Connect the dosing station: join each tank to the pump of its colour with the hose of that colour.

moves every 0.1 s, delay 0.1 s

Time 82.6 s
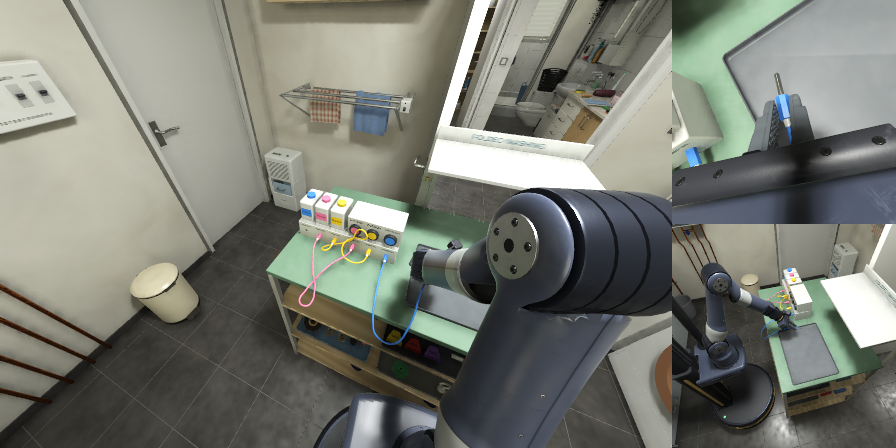C542 R578652360544573552576500435015e552540281

R448493504500497500500
R448494504500496501500
R448494503500496501500
R449494504500496500500
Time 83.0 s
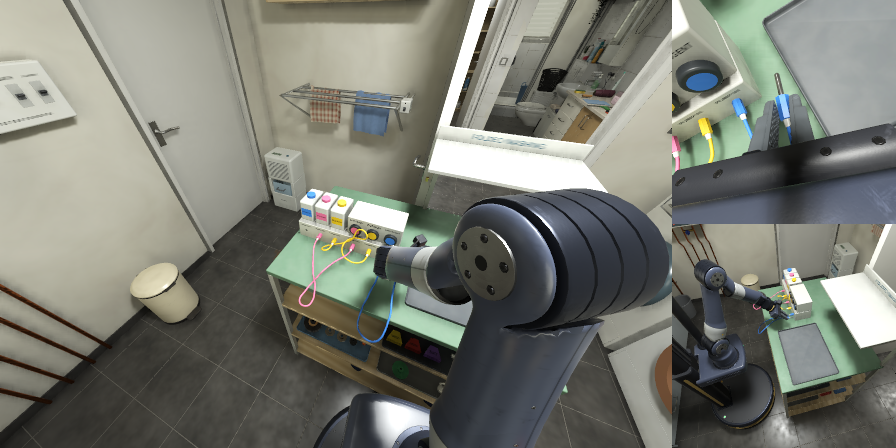C542 R555649361541573554579500439015e543539278

R448494504500496500500
R449494504500497501500
R448495506500497501500
R449496508500496500500
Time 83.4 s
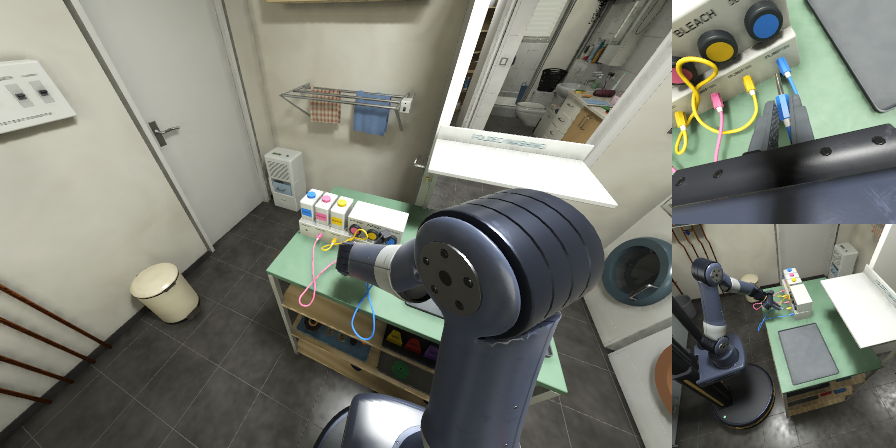C542 R532647363538573556582500443015e535540278

R449498511500496500500
R449499514500496501500
R451501517500496501500
R452502520500497500500
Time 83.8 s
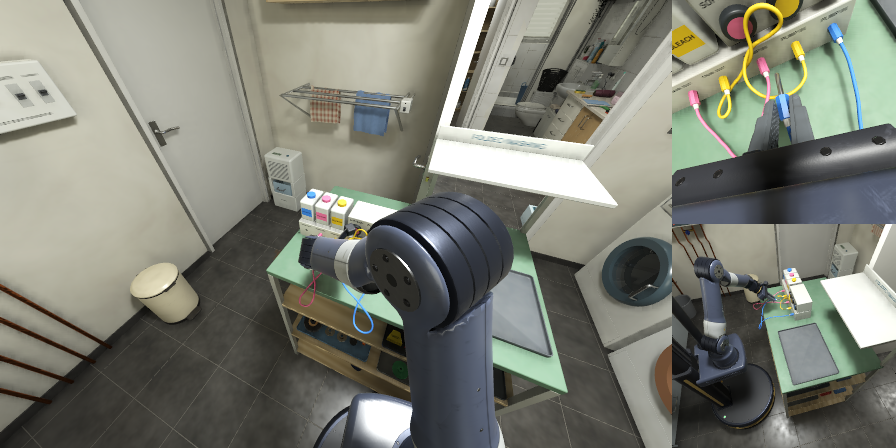C542 R509646368535574558585500448015e525544282

R453504524501497500500
R455505526501496500500
R458507528500496501500
R459508530500496501500
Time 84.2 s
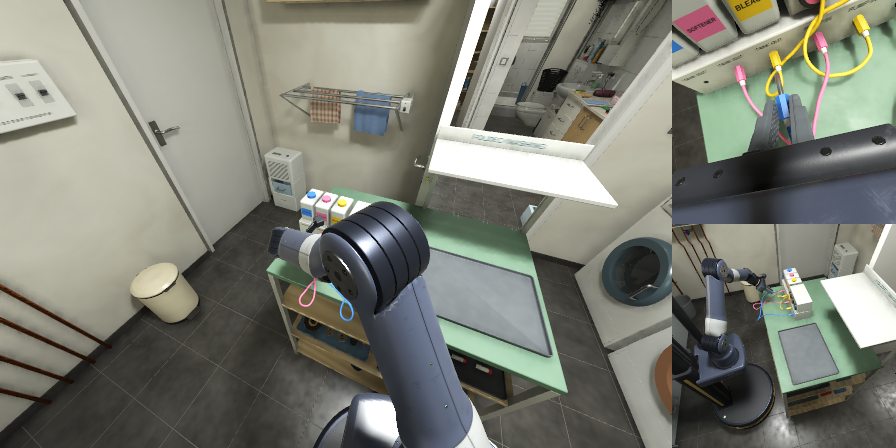C542 R485649380532574560588500453015e511556292

R461509531501496500500
R461510531501496500500
R470513530501497501500
R479516529501497501500
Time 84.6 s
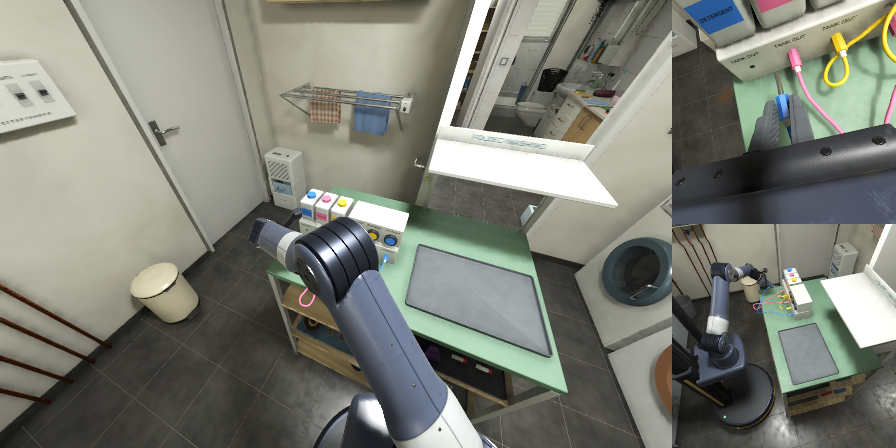C542 R470654392530573561590499457015e503566299

R492517524
R500516518
R503511511500499500500
R503507507500499500500
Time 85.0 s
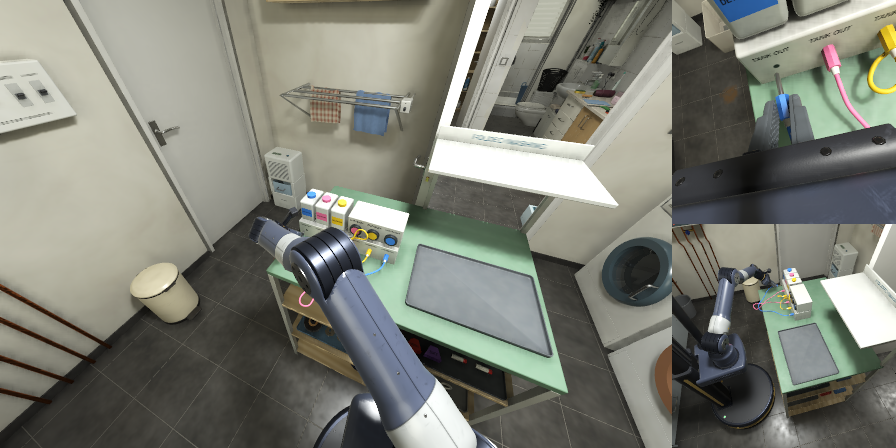C542 R467662402528573562591500459015e499579307

hold
R502500500
hold
hold
hold
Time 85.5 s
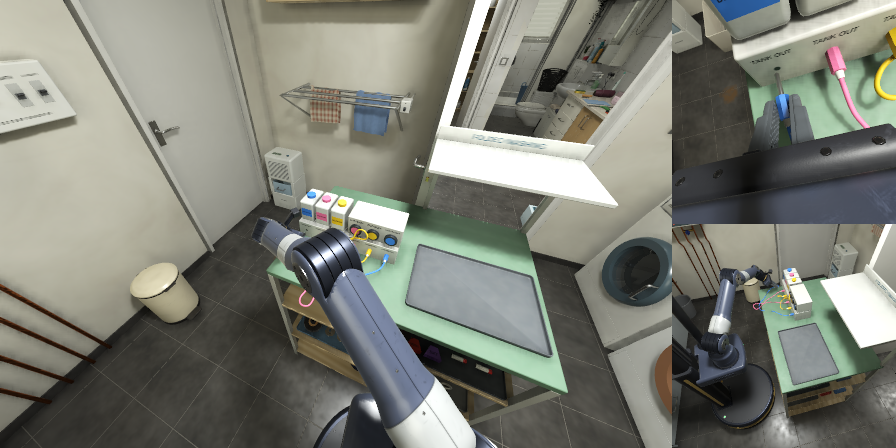C542 R467663403527573562591500460015e499580308

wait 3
R501500499501500500500
R502501500502500499500
R503501502
R503500503501500500500
R504499504
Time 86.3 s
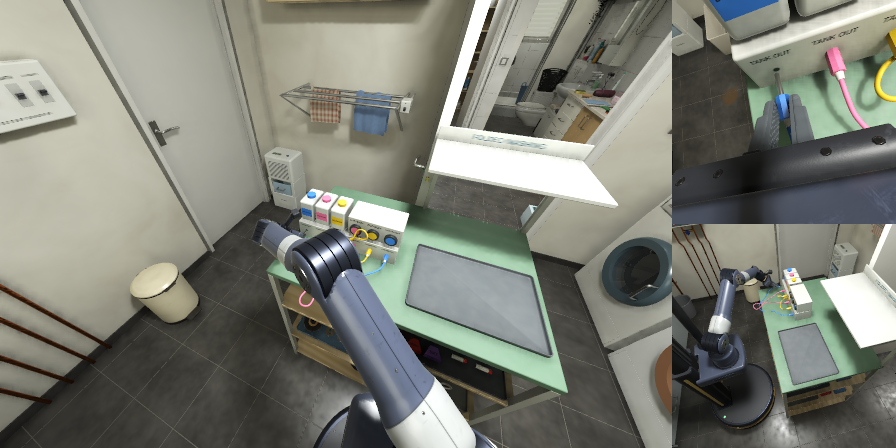C542 R468663404528572564592500460015e500581308

R503499504
R503499505
R503499505
R503499505
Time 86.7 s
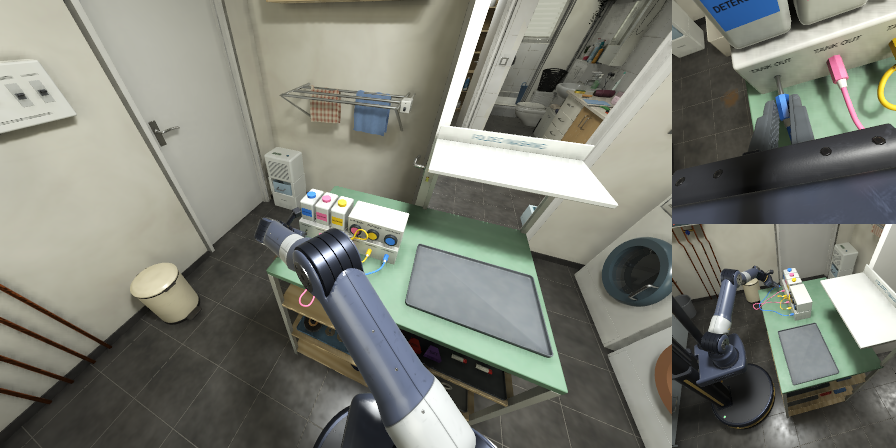C542 R469663406528572564592500460015e500582309

R503499504
R504499505
R504499507
R504499508
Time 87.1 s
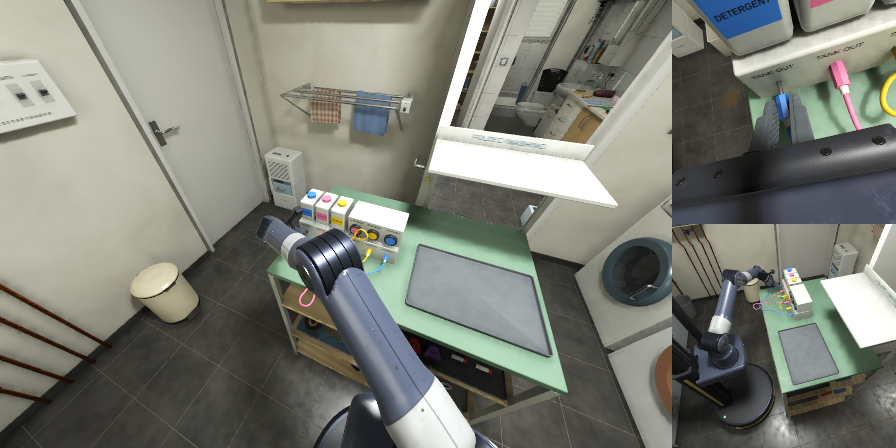C542 R470663407528572563591500460015e500582310

R504499506
R505499507
R505499509
R506499511
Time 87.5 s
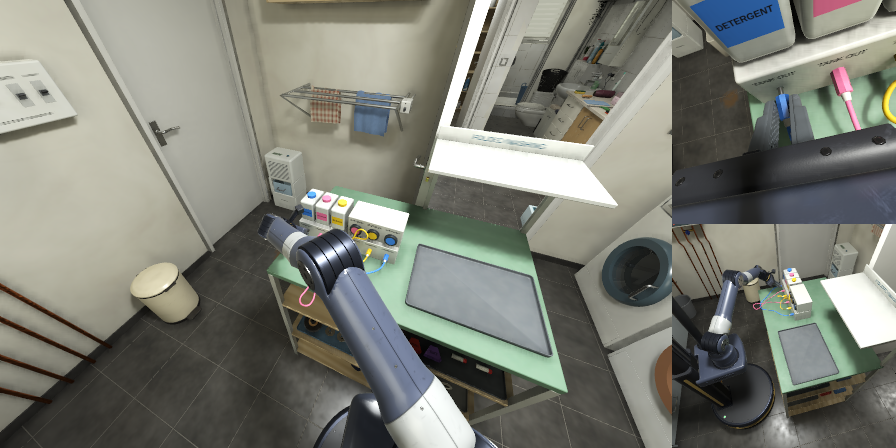C542 R470663409528572563591500460015e501583311

R506499512
R505499510
R505499507
R505499507
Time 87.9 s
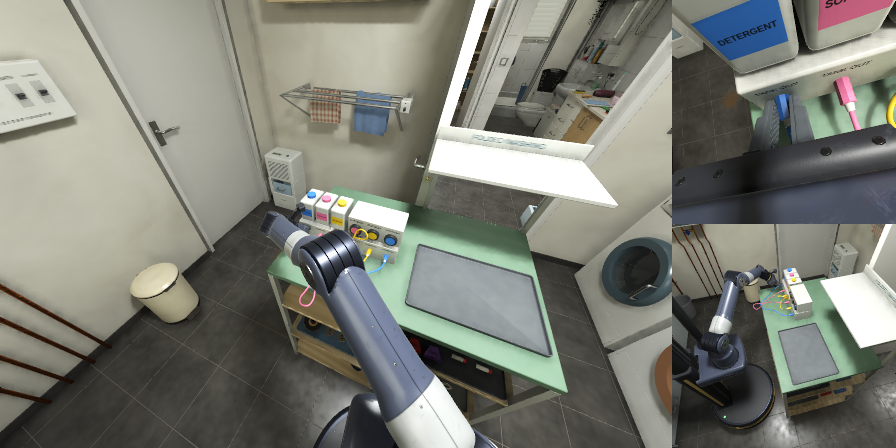C542 R471663411528573563591500460015e501585313

hold
hold
R502499502
R500499498
R500499497
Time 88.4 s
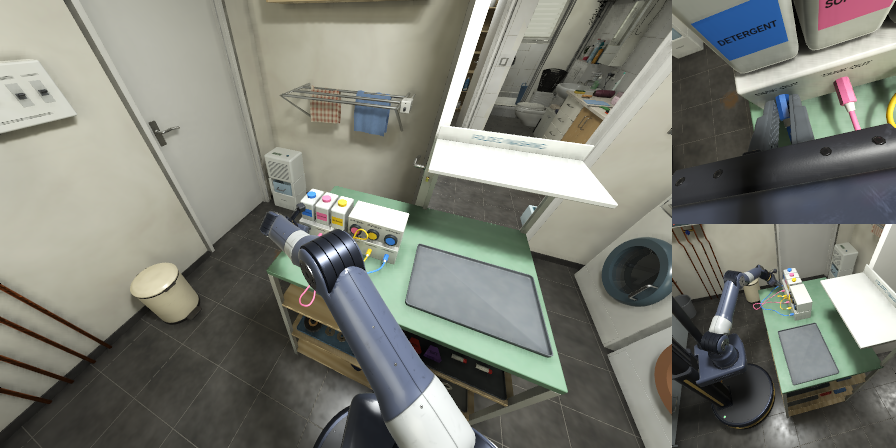C542 R471663411528572563592500460015e501585312

hold
hold
R501499499500500500516
R501498499
R500494497
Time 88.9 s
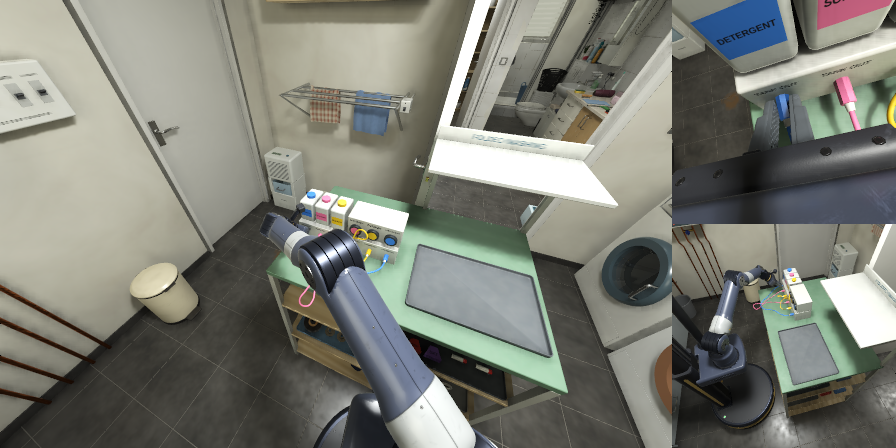C542 R471663411528572564592500460018e501584312

R498488494500500500516
R496478488
R493469482500500500539
R491461477
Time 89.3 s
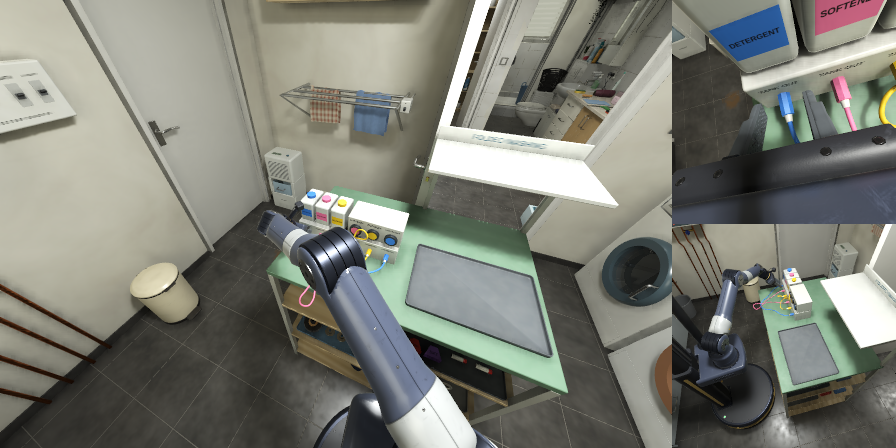C542 R470658408528572564592500460043e501580309

R491460475500501500540
R491463477500501500540
R493470482500500500540
R495479487
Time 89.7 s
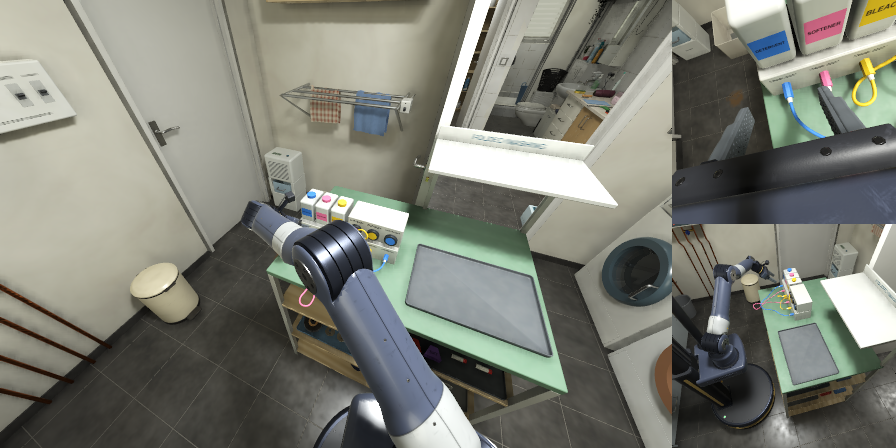C542 R466642399528572564591501460079e502570301

R498487491
R500494496
hold
hold
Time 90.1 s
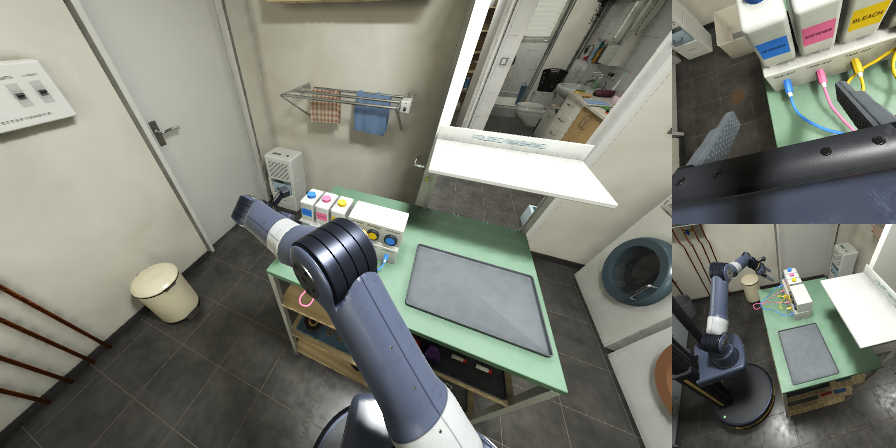C542 R464636395528572564592501460110e503566298

hold
hold
hold
hold
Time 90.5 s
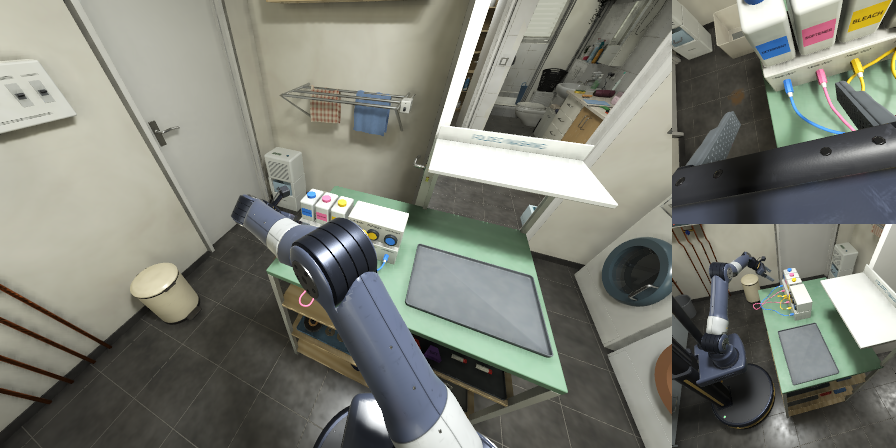C542 R464636395528572564592500460110e503566298

hold
hold
hold
hold
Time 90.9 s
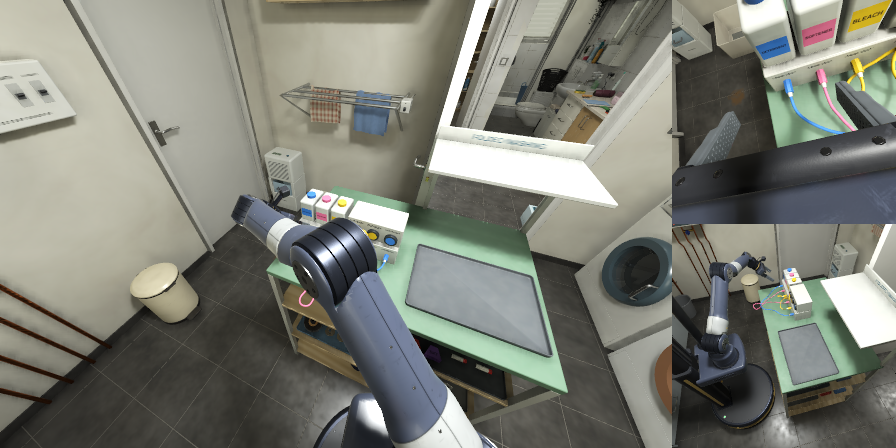C542 R464636395528572564592501460110e503566298

done
